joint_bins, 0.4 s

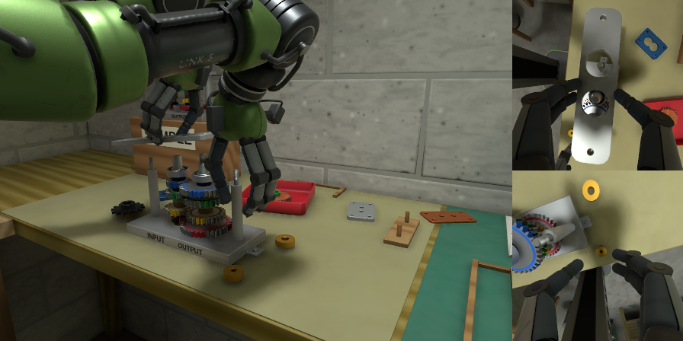R joints 9 -15 116 40 -97 98, 377 -200 115, 0 -1 -100, -19 -98 1, 41, tips 0 -29 145, 12 29 146, -12 28 146. L joints -45 10 100 -37 -96 -148, 434 -11 187, -12 34 -93, 99 5 -10, 47, tips 0 32 145, 12 -30 146, -12 -35 146. Torso joints 792. Base. Camera -14 -484 286, 81 53 -26, 54 -84 -2

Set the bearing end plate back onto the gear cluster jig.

151 128 101 124 124 81 83 128 128 128 128 128 128 128 128 128 113 151 81 120 130 137 64 128 128 128 128 128 128 128 128 128 128 128 128 128
